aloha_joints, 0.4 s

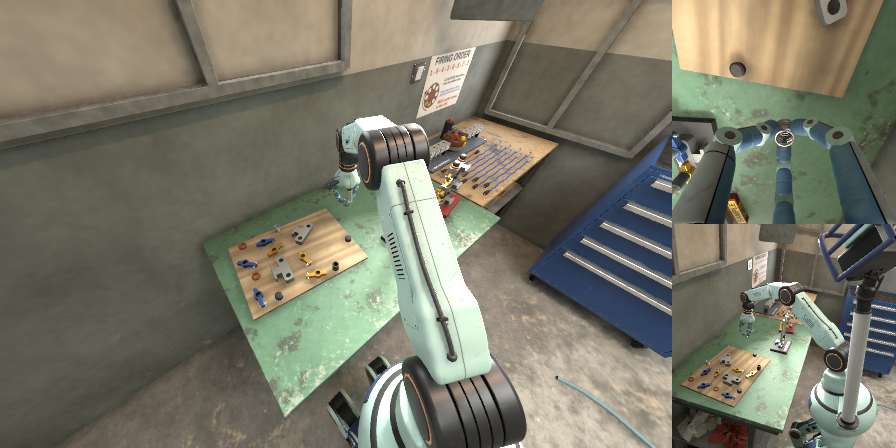R joints 26 44 65 5 63 -3, 549 -278 130, 1 0 -100, 90 -43 1, 17, tips 0 -15 146, 15 9 147, -16 9 146. Torso joints 241. Base. Head -37 47. Camera 38 161 709, 55 -42 -73, -61 -80 0
[0.460, 0.762, 1.134, 0.084, 1.094, -0.052, 0.12, 0.000, -0.015, 0.146, 0.015, 0.009, 0.147, -0.016, 0.009, 0.146, 0.241, 0.000, 0.000, 0.000, -0.652, 0.815]

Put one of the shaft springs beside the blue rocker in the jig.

[0.601, 0.558, 1.349, 0.102, 1.103, -0.201, 0.02, 0.000, -0.007, 0.143, 0.004, 0.002, 0.141, -0.005, 0.003, 0.141, 0.241, 0.000, 0.000, 0.000, -0.651, 0.815]
